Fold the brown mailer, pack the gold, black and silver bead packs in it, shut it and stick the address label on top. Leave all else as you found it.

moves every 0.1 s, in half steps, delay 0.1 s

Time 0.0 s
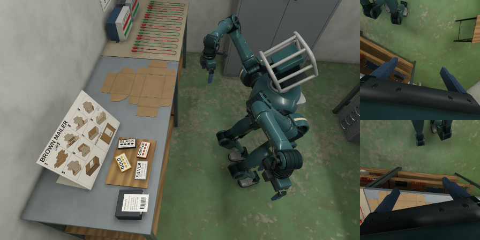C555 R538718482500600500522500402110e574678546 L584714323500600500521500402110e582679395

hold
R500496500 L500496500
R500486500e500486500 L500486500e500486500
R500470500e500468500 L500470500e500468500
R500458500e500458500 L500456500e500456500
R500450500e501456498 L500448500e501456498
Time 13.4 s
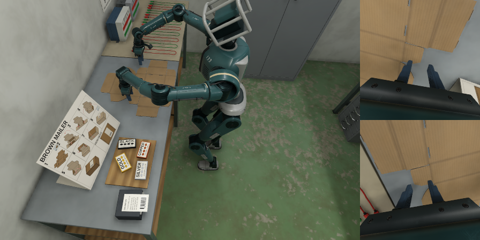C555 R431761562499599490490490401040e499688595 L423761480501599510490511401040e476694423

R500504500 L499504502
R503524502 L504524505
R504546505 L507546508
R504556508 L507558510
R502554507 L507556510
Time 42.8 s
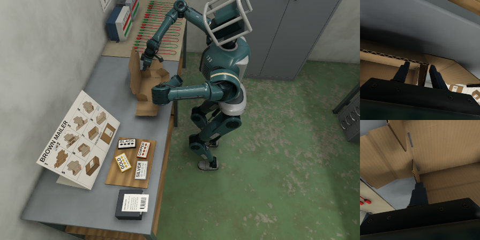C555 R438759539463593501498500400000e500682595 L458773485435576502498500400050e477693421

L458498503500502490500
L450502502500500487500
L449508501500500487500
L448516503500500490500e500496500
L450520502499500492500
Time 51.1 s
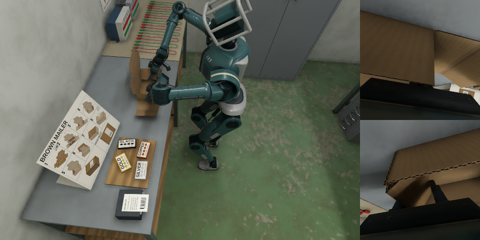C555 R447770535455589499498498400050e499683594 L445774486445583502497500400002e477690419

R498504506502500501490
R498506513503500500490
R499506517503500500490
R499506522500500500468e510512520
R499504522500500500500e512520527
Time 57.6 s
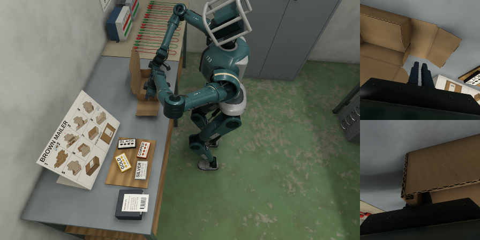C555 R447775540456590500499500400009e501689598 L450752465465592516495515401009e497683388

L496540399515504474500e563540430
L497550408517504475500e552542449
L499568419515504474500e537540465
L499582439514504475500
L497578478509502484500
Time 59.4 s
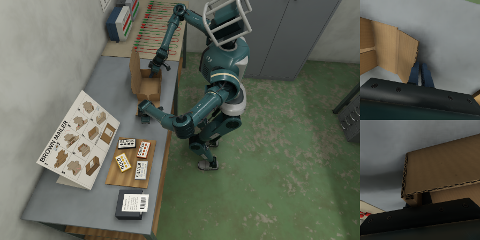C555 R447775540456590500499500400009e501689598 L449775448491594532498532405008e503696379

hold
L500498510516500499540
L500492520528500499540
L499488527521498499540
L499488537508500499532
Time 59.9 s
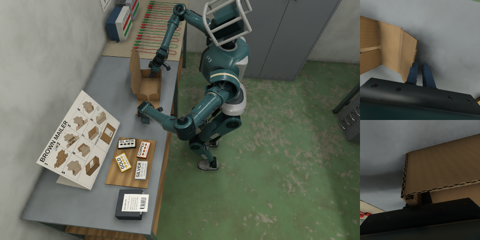C555 R447775540456590501499500400009e501689598 L449774449491590543498544410022e505698377

L501484546507500500500e487490510
Re498502499 L499484547513500500500
L499472554517500501500
L499460554519500502500
L499456557520500500500
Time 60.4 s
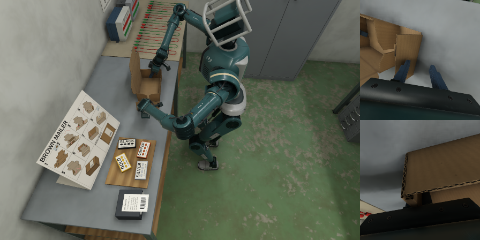C555 R447775540456590500499500400009e501688598 L449767461491584553498554416050e503697379

L499464564518500499500
L498476572517500501500
L499486574514500501500
L499494574508500499500e462496537
L498500572500500500500e458484546
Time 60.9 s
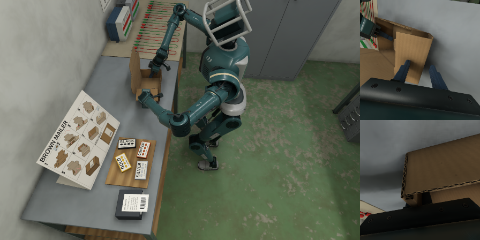C555 R447775540456590500498500400009e501688598 L449759479491575566499566425050e496698385

L499504557487500500500e456466555
L498506539474500501500e460458555
L496508522466498505500e465450559
L493512512464494511500e471444561
L494514508466492515500e477444563
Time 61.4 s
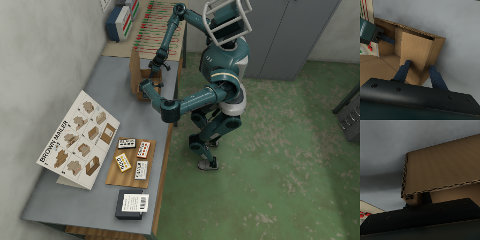C555 R447775540456590500499500400009e501688598 L449760490488586551498551414050e486686400

L494516505468492516500
L494522505467494517500
L492526504468494519500e480480563
L492528504470494520500e479500554
L493530502471496521500
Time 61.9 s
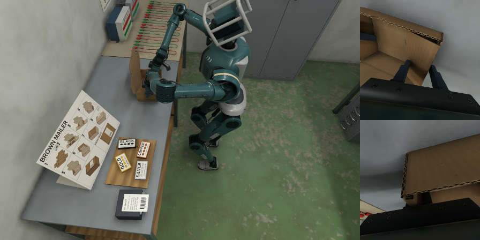C555 R447775540456590500498500400009e501688598 L448765491471593522498522403050e481678416

L493530502473498522500
L493528502475498519500
L496518502484498511500
L499508502495500504500
L499504502
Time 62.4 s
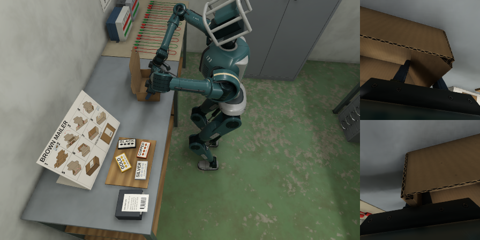C555 R447775540456590500498500400009e501688598 L447770491456590502499502400050e479678428

hold
hold
L500504493499502502490
L499506484497502500490e499512484
L500506480497500500462e499518474
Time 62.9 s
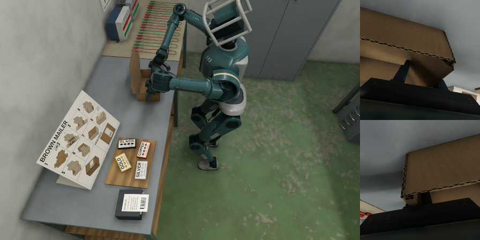C555 R447775540456590500499500400009e501688598 L447771490456590502497501400042e479679427

L500504477e501516473
L498506476
L497508478
L498514483
L498520489498500499494
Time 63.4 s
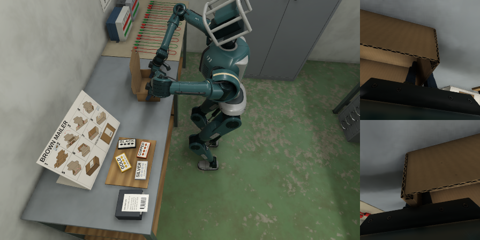C555 R447775540456590500499499400009e501688598 L447772486455589502498501400012e479681422

L497528490498500499500
L497538490e494532495
L499546492e492544491
L499550492e493544490
Le496532492
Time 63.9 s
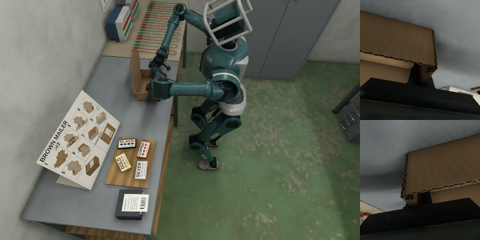C555 R447775540456590500499499400009e501688597 L447774486454589501498500400009e478686421

hold
hold
L499536492
L499532492
L502516491
L503498490
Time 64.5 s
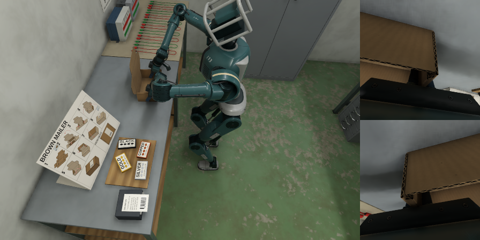C555 R447775540456590500499499400009e501688597 L447774486455589501498500400009e478686421

L503494490
L500496493501500498500
L501506496
L500516497
L498524496
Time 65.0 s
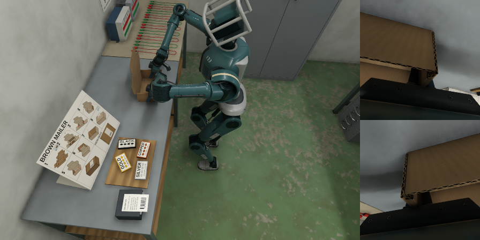C555 R447775539456590500499499400009e501688597 L447774485455589501498500400009e478686420

L498530496
L498536496
L499542494
L499544494
hold
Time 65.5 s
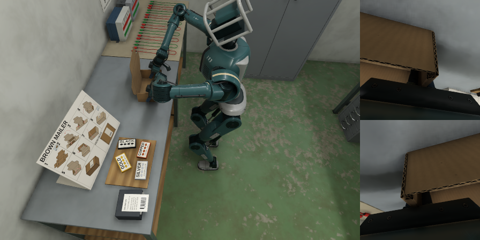C555 R447775539456590500499499400009e500688597 L447775485455589501499500400009e478687420

hold
hold
R496498505500500503519 L500510497498500499519
R497480500502500501500 L501482498500500497500
R506448499500500493500 L510444500501500488500
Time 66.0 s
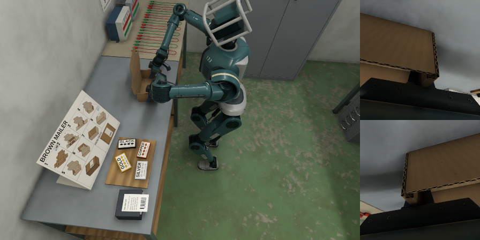C555 R447773540457590500499500400024e501687597 L447774485457590500499500400019e478686420

R518416499499500482500 L522410501501500478500
R528404503501500473500 L530400500501500473500
R529410505500500470500 L531410499500500470500
R519444502500500480500 L521444499500500480500
R508480499
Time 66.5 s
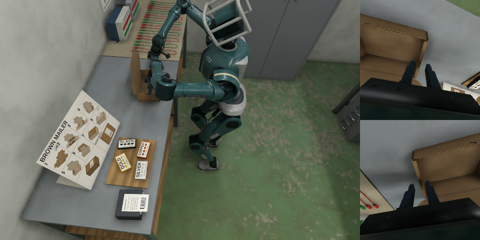C555 R453752540475597500500500400028e506677599 L454752485476597501499501400028e483675414

L500500500
hold
hold
hold
L501502498
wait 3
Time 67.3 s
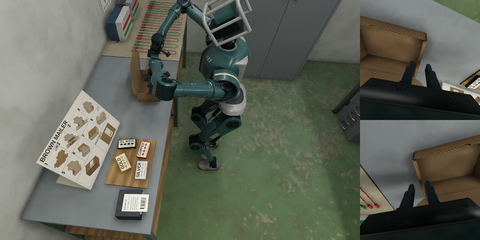C555 R453752539476597500500500400028e506676599 L454752484477597501499501400028e483675414

R504500554e529500535 L523472470504478498540e522478471
R509500604e560508570 L544448438506454495500e542466439
R514500626e574518581 L540448415509444494500e553478420
R513502625e576522572 L516466399506444495500e555496414
R511502614501500498500 L494484390506444495500e555510418
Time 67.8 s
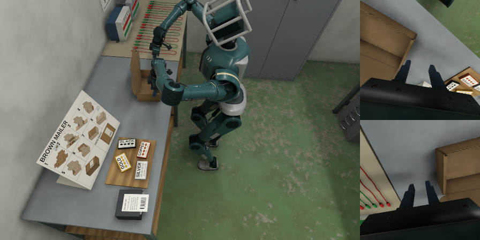C555 R456752563475597499500499400028e520679614 L460743467480598498535505406056e494671398

R511500601 L480494387506442495500e551522426
R508500569 L471504390506442495500e547528435
R503502540 L462510391506442495500e542526449
R501502516 L457516395505444496500
R499500504 L456518396505444496500
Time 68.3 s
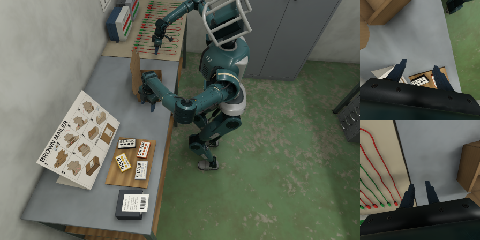C555 R457752579476597499500499400028e531683621 L452743438486599496578508438068e506677382

L453520399505444496500
L451522400505444496500e510536480
L449524398505444496500e505530486
L451526400505444496500
L451526402505444496500
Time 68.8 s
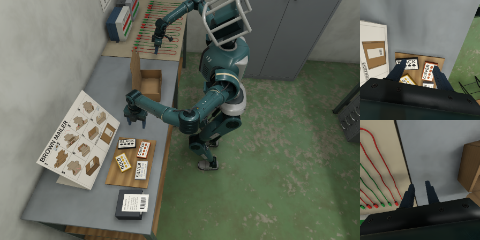C555 R457752579476597500500500400028e530683621 L438749411493600496599506485068e508685377

L449526401505444496500
L451524400507444498500
L455522401506444499500
L461520405504448498500
L469516416504456498500
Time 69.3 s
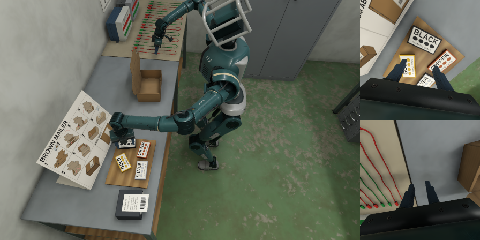C555 R457752579476597500500500400028e530683621 L426756385498600499593502537068e502690381

L478510443503470500500
L489504469500484500500
L496500489500494500500
hold
hold
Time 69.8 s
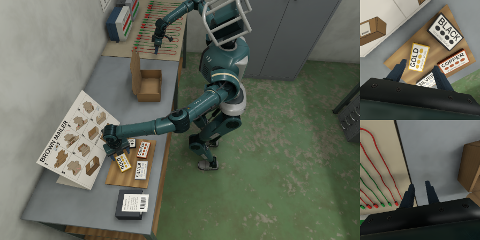C555 R457752579476597500500500400028e530683621 L423757376499600501586500551068e498693384

hold
hold
hold
L500498500
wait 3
L498542496
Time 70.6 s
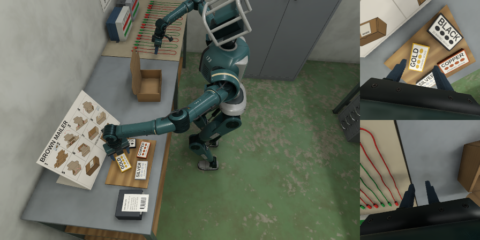C555 R457752579476597500500500400028e530683621 L423757376499600501586501550068e498692384

L496578492500502500500
L497584490
L499562494e491522508
L501534498499500502500
hold
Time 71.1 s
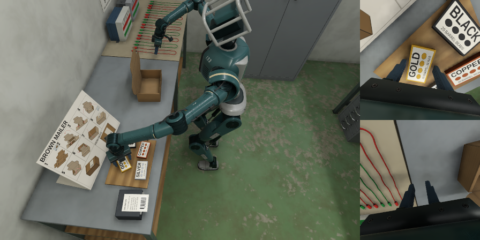C555 R457752579476597500500500400028e530683621 L423774375499600501587501550068e496699386

hold
hold
L500500500500500500483
hold
hold
hold
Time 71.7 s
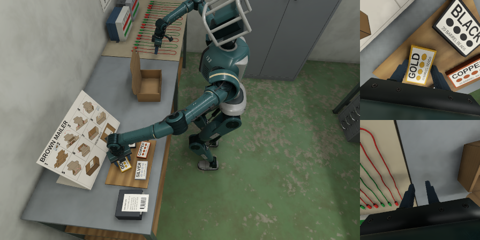C555 R457752579476597500500500400028e530683621 L423774375499600500587501550056e496699386

hold
hold
L500484500500500500494
L500456500
L510438520500510500500
L530440556500530500500
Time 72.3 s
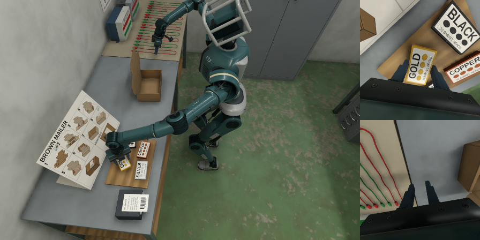C555 R457752579476597500500500400028e530683621 L424766376499600500588501547055e498695384

L546450585501546498500
L553462603501550498500
L552472613501552498500
L553476616501552498500e517482491
L549476618501552498500e504480501
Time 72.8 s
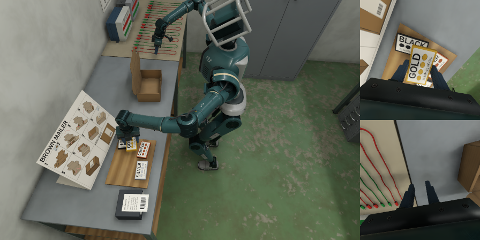C555 R457752579476597500500500400028e530683621 L437756403499600501600501504055e508689377

L546476618501550498500e494482508
L545476619501552498500e486482515
L542476620501552498500e477476523
L539476620501552498500
L535474622500552500500
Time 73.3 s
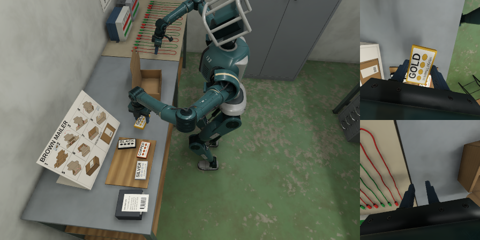C555 R457752579476597500500500400028e530683621 L449750434499600501591501458055e503683382

L532478623500550500500
L527478623501550498500
L522480623501552498500e447476573
L520484623500552500500e450472582
L513488625502550501500
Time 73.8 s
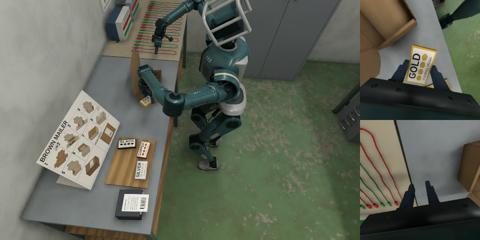C555 R457752579476597500500500400028e530683621 L457745467500600501561500421055e490677400

L504492626500550500500
L497498626500550500500
L488506624500552500500e461508611
L479514617502550501500e469516610
L471522604502544501500e477524603
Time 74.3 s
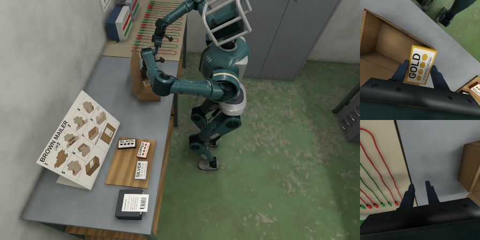C555 R457752579476597500500500400028e530683621 L456745500501600500518500402055e479678429

L469524580502536501500
L475516549502524501500
L486508522502512501500
L494504505
hold
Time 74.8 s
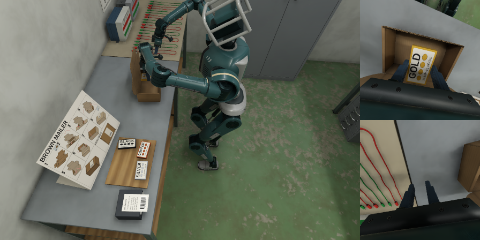C555 R457752579476597500500500400028e530683621 L451749512501600501498501400055e476683442

hold
L498498499
L498520499
L499562502
L500600503
L500610503
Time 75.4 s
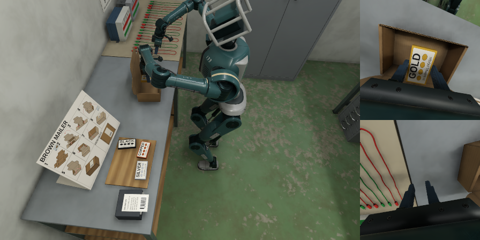C555 R457752579476597500500500400028e530683621 L451758513501600501499501400055e475689443

L500594503
L500560500
L498530499
L500510500
hold
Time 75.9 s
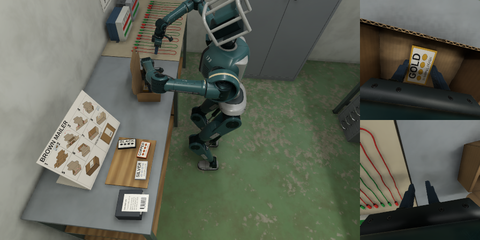C555 R457752579476597500500500400028e530683621 L451775513501600502499502400055e474697444

hold
L500500500500500500500
hold
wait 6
L500500500500500500514
hold
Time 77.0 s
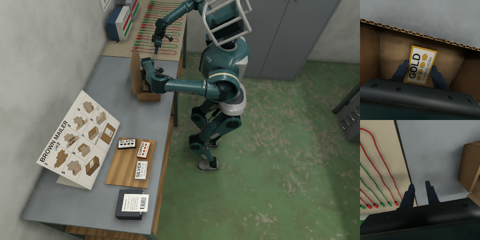C555 R457752579476597500500500400028e530683621 L451775513501600502499502400060e474697444

hold
hold
L500492500
L500456500497500500500
L500416500
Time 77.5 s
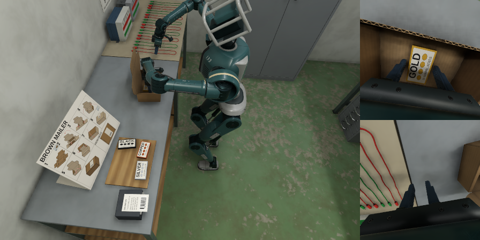C555 R457752579476597500500500400028e530683621 L451772513501600501499501400069e474695444

L502394501
L504392495
L517404465502500497500
L531424433502498497500
L529450402e521464396
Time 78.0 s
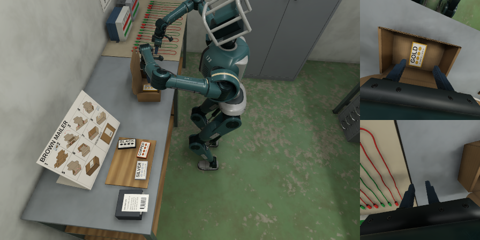C555 R457752579476597500500500400028e530683621 L454746506502600502499502400069e477682433

L520470385501498498500e529476386
L508486378501496498500
L496496374498496499500
L486504374498496499500
L477508375
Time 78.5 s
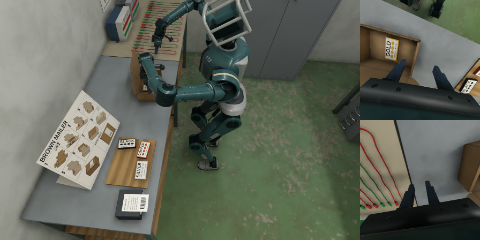C555 R457752579476597500500500400028e530683621 L455741474501600503502502400069e486680404

L470514377498498499500e545518421
L465516381498496499500e543512437
L460518381497496500500
L457520385
L454524385497496500500
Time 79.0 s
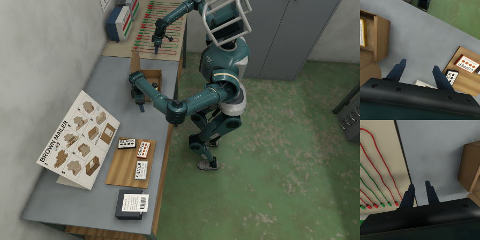C555 R457752579476597500500500400028e530683621 L445746442501600502505502400069e497686387

L453526386
L452530388
L454532389499496502500
L460534397e506510492
L469532409e501512496
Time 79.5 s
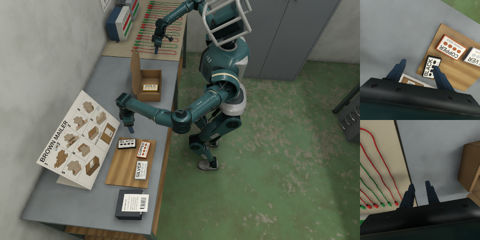C555 R457752579476597500500500400028e530683621 L432754412501600501508501400069e501691382

L480520437499498502500e500510497
L491514466
L497506488
hold
hold
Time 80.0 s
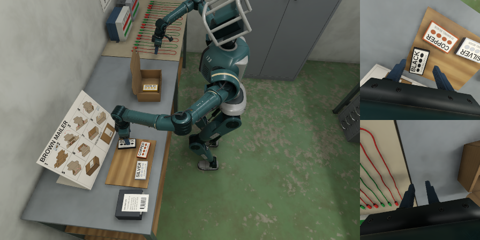C555 R457752579476597500500500400028e530683621 L430757403501600501509501400069e501693381

L481540498
L466580495500502500500
L474586495
L487564498
L497534500
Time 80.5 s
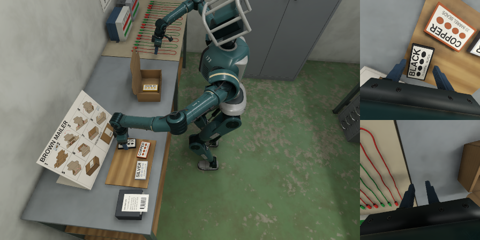C555 R457752579476597500500500400028e530683621 L425773402501600501508501400069e496699386

hold
hold
hold
L500500500500500500482
hold
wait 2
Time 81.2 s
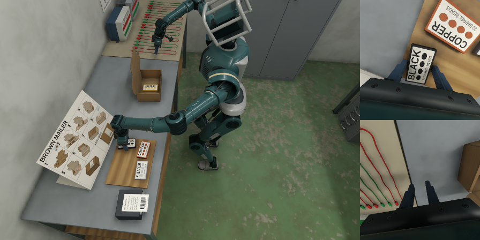C555 R457752579476597500500500400028e530683621 L425774403501600501508501400056e495700386

hold
hold
L500484500500500500494
L500458500
L507436520
L522430560500502500500
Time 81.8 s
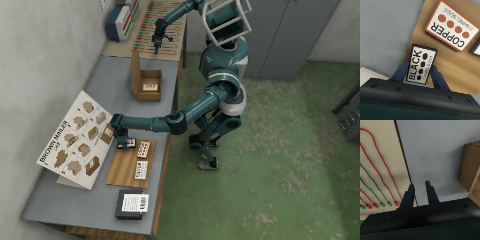C555 R457752579476597500500500400028e530683621 L425769403501600501508501400055e497697385

L538440589e508464496
L550454603500502500500
L559464608501504498500
L562466607
L562468607501502498500
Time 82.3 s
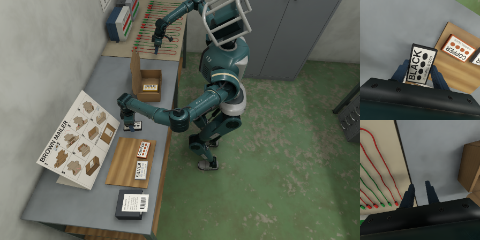C555 R457752579476597500500500400028e530683621 L437755427501600501505501400055e498690384

L559468610500502500500e481476525
L554470614500504500500e472472537
L549474618e465472549
L542478620501502498500e458474561
L532482623501502498500e453478575
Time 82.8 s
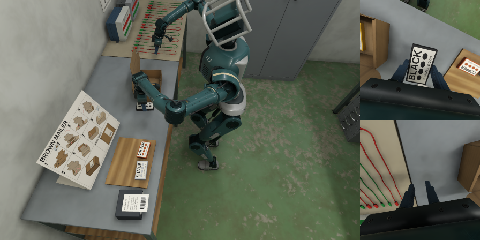C555 R457752579476597500500500400028e530683621 L452748457501600500503500400055e491683395

L523488625e452482586
L512494627500504500500e453488598
L499500627e458494609
L490506626502502501500e464502613
L482512619502502501500e472510612
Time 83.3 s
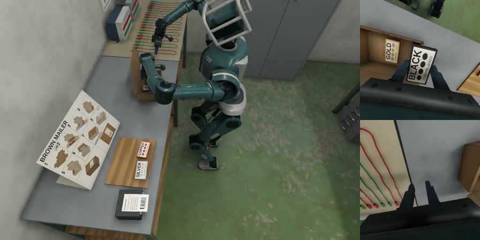C555 R457752579476597500500500400028e530683621 L456746491501600500501500400055e479680423

L475516606502504501500e480516605
L475514582
L482510549
L490504523
hold
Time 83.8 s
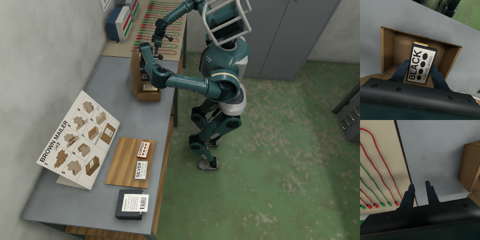C555 R457752579476597500500500400028e530683621 L452749513501600501499501400055e476684442

hold
hold
hold
L500538500
L500576500
L500594500
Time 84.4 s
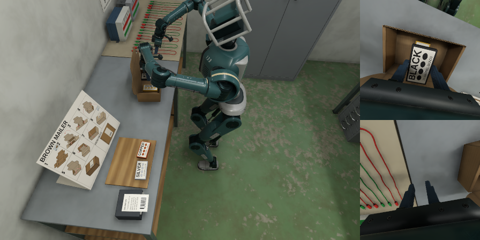C555 R457752579476597500500500400028e530683621 L451755513501600501499501400055e475688442

L498586499
L501564498
L500538500
L500516500
hold
